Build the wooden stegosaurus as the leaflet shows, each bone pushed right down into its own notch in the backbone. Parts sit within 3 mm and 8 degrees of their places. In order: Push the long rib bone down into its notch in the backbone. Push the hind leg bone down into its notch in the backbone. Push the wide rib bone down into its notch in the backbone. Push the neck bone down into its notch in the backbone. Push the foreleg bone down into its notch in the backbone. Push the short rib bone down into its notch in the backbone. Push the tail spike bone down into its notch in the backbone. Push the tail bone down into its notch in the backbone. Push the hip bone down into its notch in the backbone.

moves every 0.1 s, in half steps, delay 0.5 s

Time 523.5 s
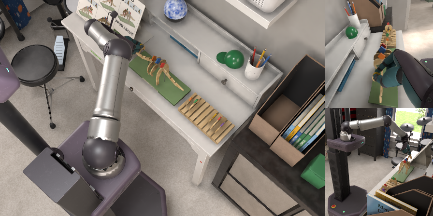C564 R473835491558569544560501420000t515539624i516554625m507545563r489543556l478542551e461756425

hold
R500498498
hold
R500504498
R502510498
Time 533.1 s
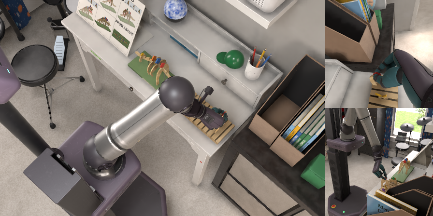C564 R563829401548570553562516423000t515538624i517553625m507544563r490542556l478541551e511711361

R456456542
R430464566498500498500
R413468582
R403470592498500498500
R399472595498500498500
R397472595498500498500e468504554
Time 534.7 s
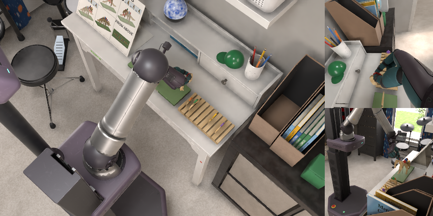C564 R522811442551570550562511423000t515538624i517553625m507545562r490543556l478542551e492707383

R399472593498500498500t503511496
R401474592498500498500
R402482590497500496500
R413504582
R425530569
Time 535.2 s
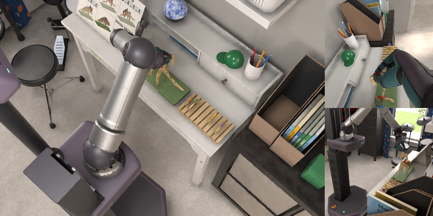C564 R502805462553570548562507422000t515538624i517553625m507545562r490543556l478542551e483713397

R445566550500500498500
R462594534
R481616516500500498500
R491624506500500498500
R498614498
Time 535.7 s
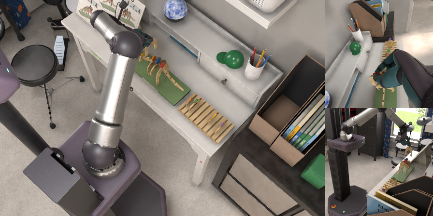C564 R483804481554570547562505422000t515538624i517553625m507545562r490543556l478542551e471724410

R499598496
R499574496
R501554496
R502532498
hold
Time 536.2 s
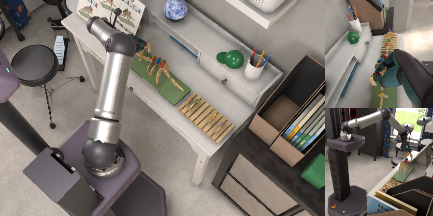C564 R478826486555570545561503421000t515538624i517553625m507545562r490543556l478542551e465741420

hold
hold
hold
hold
R501496496
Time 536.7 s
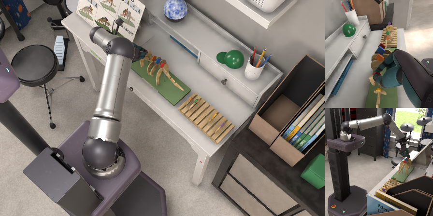C564 R478837486555570546562503421000t515538624i517553625m507545562r490543556l478542551e464748423

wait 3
R501506496
R503512495
R503518495
R501518496
R499516496
R499514496
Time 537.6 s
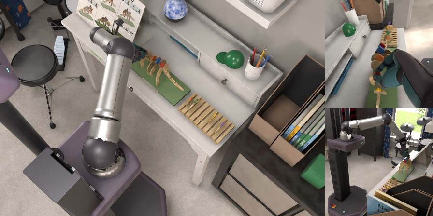C564 R478837486555570546562503421000t515538624i517553625m507545562r490543556l478542551e465748423

R500512498
R502512498
R500514498
R500514498
hold
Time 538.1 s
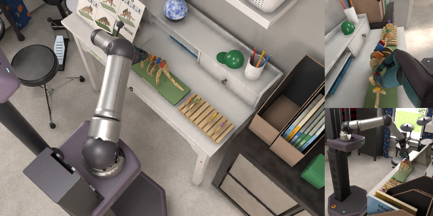C564 R479841485555570546562503421000t515538624i517553625m507545562r490543556l478542551e464751423

hold
hold
hold
hold
Rt501506498i501495498
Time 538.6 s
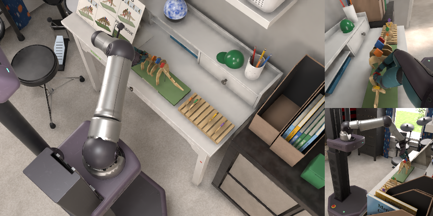C564 R479844485555570546562503421000t516538624i517553625m507545562r490543556l478542551e464753424

Rt499500500i500499500
Rt500498500i500502500
Rt500496500i499504500
Rt500496500
hold
R501498496t500499500i500503500m500500501r500499501l500500501
Ri500504500
R498490492
